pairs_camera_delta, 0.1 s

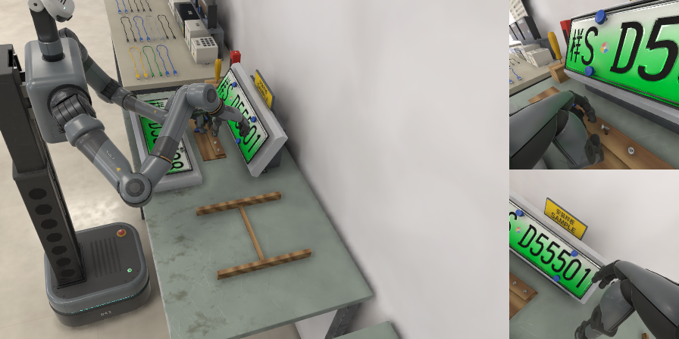R -92 -137 1501, -12 65 75, 92 -21 33, 80, tips 17 -2 124, 28 95 125, 6 95 125, -17 95 121. L -204 -171 1849, 35 77 53, -20 61 -76, 10, tips 17 -28 108, 26 -65 109, 6 -44 75, -13 -40 67. Base. Camera 1209, 9 -72 -69

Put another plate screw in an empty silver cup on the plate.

R: position x=+0 y=+0 z=+0 grip=-1 thumb thumb_x=+0 thumb_y=+0 thumb_z=+0 index index_x=+0 index_y=+0 index_z=+0 middle middle_x=+0 middle_y=+0 middle_z=+0 ring ring_x=+0 ring_y=+0 ring_z=+0 | L: position x=+1 y=-1 z=+2 rotation rx=-0.6 ry=+2.9 rz=+4.9 thumb thumb_x=+0 thumb_y=+0 thumb_z=+0 index index_x=+0 index_y=+0 index_z=+0 middle middle_x=+0 middle_y=+0 middle_z=+0 ring ring_x=+0 ring_y=+0 ring_z=+0 | base forward=+0 left=+0 turn_left=+0.0
